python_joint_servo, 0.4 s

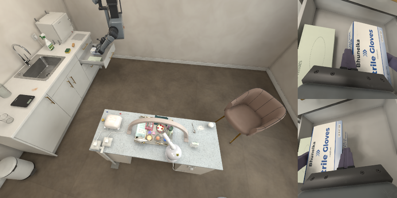R joints -11 40 -26 107 0 -44 -122, 459 -289 758, 66 0 -75, -14 -98 -12, 0. L joints 44 4 -92 73 -9 -50 -91, 494 -152 758, 58 -31 -75, -35 -93 12, 0. Torso joints 444. Base. Camera -248 2060 2246, -6 -58 -82, -99 11 0
right.servo_j([-0.193, 0.703, -0.452, 1.862, -0.004, -0.775, -2.134])
right.gripper.move(0.000)
left.servo_j([0.776, 0.064, -1.603, 1.267, -0.149, -0.875, -1.591])
left.gripper.move(0.000)
torso.move(0.444)
base.move(0.000, 0.000, 0.000)

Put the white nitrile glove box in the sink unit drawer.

right.servo_j([-0.158, 0.624, -0.527, 1.665, 0.082, -0.615, -2.218])
left.servo_j([0.731, -0.021, -1.700, 1.037, -0.035, -0.722, -1.600])
torso.move(0.445)
